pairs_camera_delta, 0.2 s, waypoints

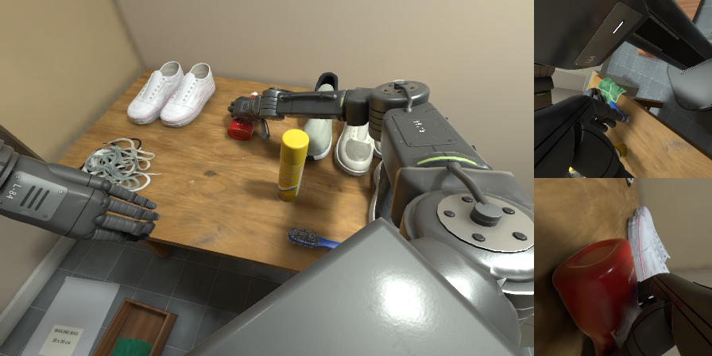R -71 -207 783, 5 -4 100, -97 -23 4, 78, tips 13 -6 104, 18 84 105, 3 85 105, -10 85 102, -24 85 87. L -206 50 304, -2 18 98, -90 -42 5, 81, tips 12 11 103, 18 -89 104, 3 -89 105, -10 -90 102, -23 -87 86. Camera 544, 0 -58 -82

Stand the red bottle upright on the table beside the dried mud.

R: position x=+0 y=+0 z=+0 grip=-10 thumb thumb_x=+0 thumb_y=+6 thumb_z=+0 index index_x=+0 index_y=-5 index_z=+0 middle middle_x=+0 middle_y=-5 middle_z=+0 ring ring_x=+0 ring_y=-5 ring_z=+0 little little_x=+0 little_y=-3 little_z=+2 | L: position x=+0 y=+0 z=+0 rotation rx=-0.1 ry=+0.3 rz=-0.2 thumb thumb_x=+0 thumb_y=+0 thumb_z=+0 index index_x=+0 index_y=+0 index_z=+0 middle middle_x=+0 middle_y=+0 middle_z=+0 ring ring_x=+0 ring_y=+1 ring_z=+0 little little_x=+0 little_y=+0 little_z=+0
